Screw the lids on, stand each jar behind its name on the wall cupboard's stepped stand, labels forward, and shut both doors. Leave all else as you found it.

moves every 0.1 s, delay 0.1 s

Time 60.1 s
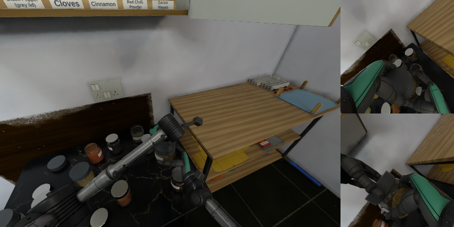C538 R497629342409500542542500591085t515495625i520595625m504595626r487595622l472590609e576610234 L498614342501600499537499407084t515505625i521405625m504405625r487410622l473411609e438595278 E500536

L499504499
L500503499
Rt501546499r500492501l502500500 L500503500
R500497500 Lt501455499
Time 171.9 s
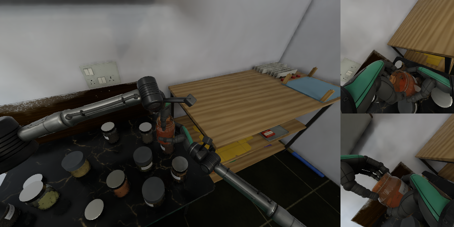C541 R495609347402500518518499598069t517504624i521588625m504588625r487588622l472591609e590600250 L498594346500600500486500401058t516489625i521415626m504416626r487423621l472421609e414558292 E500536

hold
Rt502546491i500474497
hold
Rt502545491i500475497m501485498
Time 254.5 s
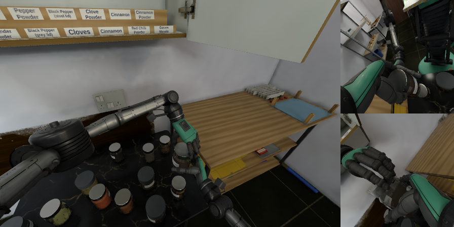C536 R512627339410500543543500590096t515488623i521605624m504605625r487606622l472604603e585607227 L516613338496600499430498571065t517492625i522412625m504412625r487419621l473416609e442560303 E500536

R504501497 L500499500500499500500
R506500497 L501499499501494500500
R506500497500499500500 L501499499501488500500t501459491i498526497r501504499
R506500497 L500499500501480499500
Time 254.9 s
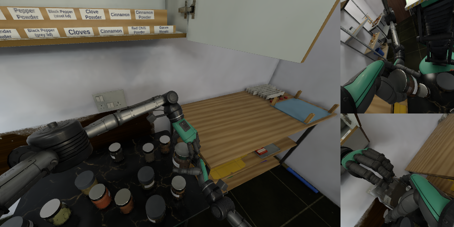C536 R514628338410500543543500590096t515489623i521605624m504605625r487606622l472604603e586607226 L516613338496600499426498567065t516492625i522412625m504411625r487419622l473416609e441561303 E500536

R504500497 L500499500502474498500
L500499500502470498500
L500498499502470498500t501456489i498527496r501503500e470501492
R500499500 L501498499502475499500
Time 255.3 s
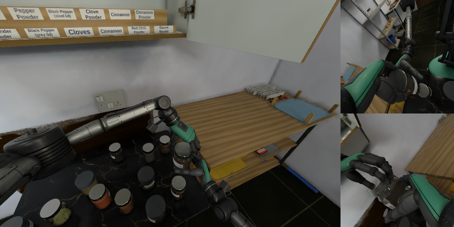C536 R516628337409500542542500591096t515489623i521605624m504605625r487606622l472604603e589605226 L516613338498600500407498535065t516492625i522412625m504412625r487419621l473416609e430563300 E500536

L501498500501481499500
L501499500500489499500
Li498526497r501505499
hold
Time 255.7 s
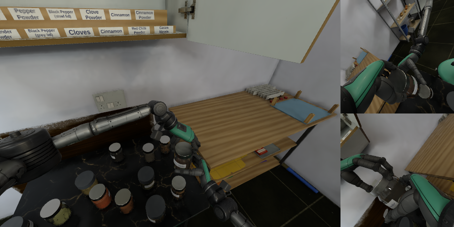C536 R516628337409500542542500591096t515489623i521605624m504605625r487606622l472604603e589605226 L517613338499600501401499513065t515492625i522412625m504411625r487419622l473416609e423563298 E500536

Lt502457490r501504500
hold
Rt500501500i500501500m500497500r500498500 L500499499
R500500501t500506501i500496501m500491500r500492500l500496502 Lt502458490i497525497
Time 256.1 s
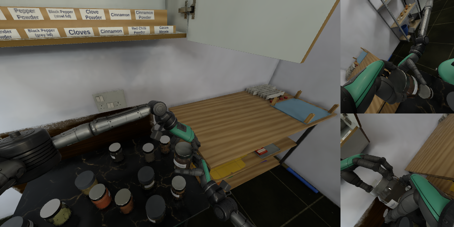C536 R516628337409500542542500591096t515489623i521605624m504605625r487606622l472604603e589605226 L517613338499600501401499513065t515492625i522412625m505412625r487419622l473416609e423563298 E500536

R501500502t500509501i500491502m500487501r500488500l500493504 Lt502459491m501516497
R501499503t500513500i500492501m500487500r500488500
R502499503t500512500i500490500m500488500r500488500 Lt502457490i498526497m501517497r501503499
Rt500511500i500489500m500503500r500495500l500494502
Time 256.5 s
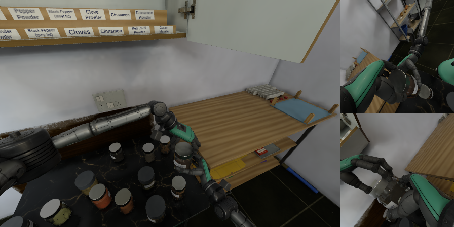C536 R516628338409500542542500591079t515501624i521596626m503592625r487592622l472597606e589605227 L517613338499600501401499513065t515492625i522412625m504412625r487419622l473416609e423563298 E500536

Rt499500500i500489500r500501500l500490503
R500500500t500518501i500496501m501495500r500498500l500494502 Lt502458490r501504500
Rt502537497i500487501m501487499r500496500
Rt504552489i499477499m500484498r500494500
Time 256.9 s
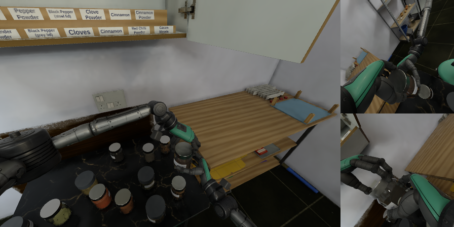C536 R516628339409500542542500591075t515502624i521592626m504592625r487591622l472589609e589605227 L517613338500600501401499513065t515492625i522412625m504412625r487419622l473416609e423563298 E500536

Rt504549489r500493500l500498501
Ri499476499l500497501
Rl500496501 Lt502459491i497525497m501516498
hold
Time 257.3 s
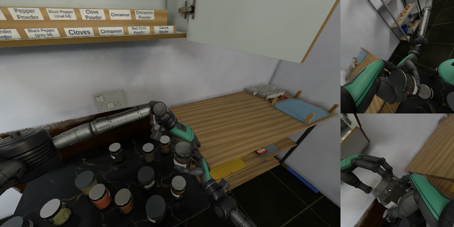C536 R516628339409500542542500591073t516504624i520592626m503591625r487591621l472589609e589605227 L517613338500600501401499513065t515492625i522412625m504412625r487419622l473416609e423563298 E500536

Lt502460492
Li498524498
L500499499500501500500t503461492
L499499499500506500500t503457490i498526497m502517497
L499499499500513501500t503456489i498527496
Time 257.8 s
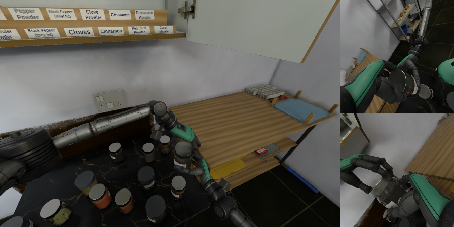C536 R516628339409500542542500591073t516504624i520592626m503591625r487591621l472589609e589605227 L517613338500600501401499514065t515492625i521412625m504411625r487419622l473416609e423563298 E500536

Rt502548489i500476499r501492500l501498501 L500499499500516501500r501503499
L500499499500516500500t499456489m502517497r501500500
L499499498500515500500t496457489r501498500
L499499498500515500500t493458490i500528497r501500500
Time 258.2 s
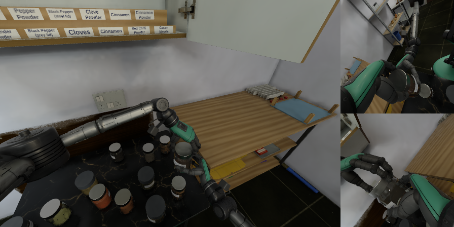C536 R516628339410500544544499590073t516504624i521591626m504591625r487591621l473589609e588606227 L517613338500600501405499532064t523491625i519411625m503412625r487419622l473416609e427563299 E500536

L499499498500514501500t490459490i501527497r501504499
L499499498500513501500t487460491r501506499
L499499498500510501500t485461491r501504500
Rt501547490i500479499m501488499l499498501 Lt484461491m504516498r501503500
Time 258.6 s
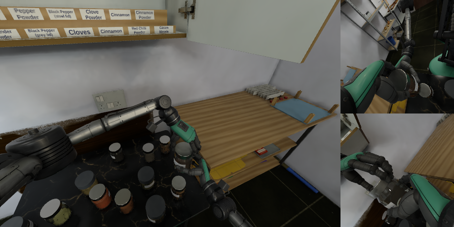C536 R516628339411500545545499589072t516504624i521590625m504590625r488591621l473590609e586606226 L517613338500600502411499545064t525491625i517411625m502412625r487419621l473416609e431563301 E500536

R502499500499497501500t501545491i500480500 L498499498t483459489i503528497r501502500
Lt482457489
Rt501543492i499481500m500489500r500493500 Lt482457488i503529497m504517497r501503499
Lt482457488r501506499
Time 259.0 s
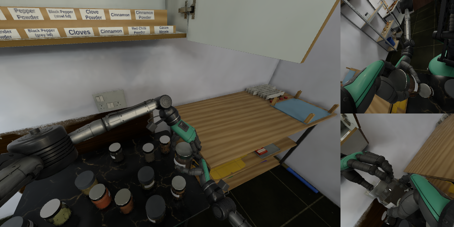C536 R516628339411501546546500589072t516504624i521590626m504590625r488590621l473590609e586607225 L517613338500600502411499546064t523491625i518411625m502412625r487418622l473416609e432563301 E500536

L497499499500506501500
Rt501545491i500480500 L497499499500509501500
Rt501548490i500478499m501488499r501493500 L497499499500510501500
L498499499500509501500
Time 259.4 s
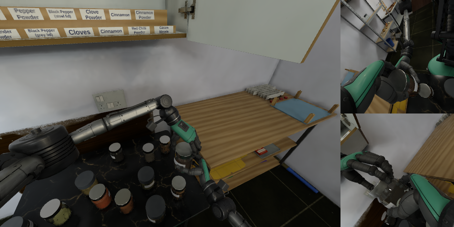C536 R516628339411501546546500589072t516504624i521590626m504590625r487590621l473590609e585607225 L517613338500600501413499549065t522491625i518411625m502411625r487418621l473416609e432563301 E500536

Rr500492500
L497499498
hold
Li504529497m505518497
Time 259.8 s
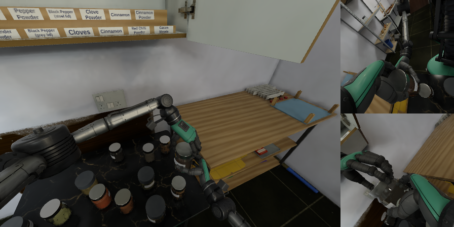C536 R516628339411501546546500589071t516504624i521590626m504590625r488590621l473590609e585607224 L517613338500600501414499551065t522491625i518411625m502411625r487418621l473416609e433563301 E500536

L497499499500506501500
L497499499500508501500
L497499499500509501500
L497499498500510501500
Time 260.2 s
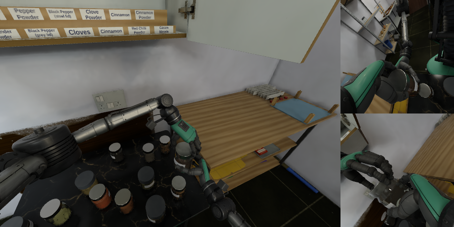C536 R516628339411501547547500589071t516504624i521590626m504590625r487590621l473590609e585607224 L517613338500600501415499553065t522491625i520411625m503411625r487418621l473416609e434563301 E500536

L497499498501510501500
hold
L497499499500507501500
hold
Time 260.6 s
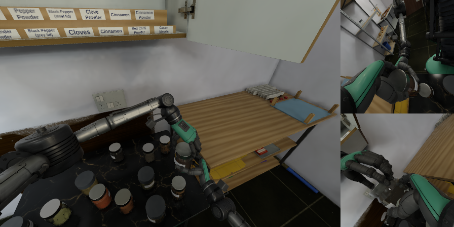C536 R516628339412501547547500588071t516504624i521590626m505590625r487590621l473590609e584607224 L517613338500600502418499557065t522491625i520411625m503411625r487418621l473416609e435563302 E500536

hold
L497499498500508501500
L497499498500510501500e506494503
L497499498501510501500
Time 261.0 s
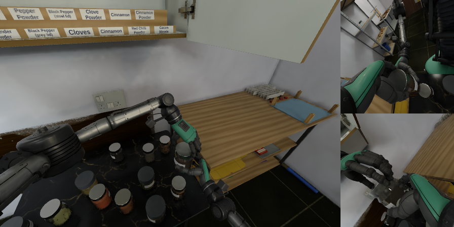C536 R516628339412501547547500588071t516504624i521590626m505590625r487590621l473590609e584607224 L517613338500600501419500559065t522491625i520411625m503411625r487418621l473416609e436563302 E500536

L497499499501510501500
L497499499
hold
hold
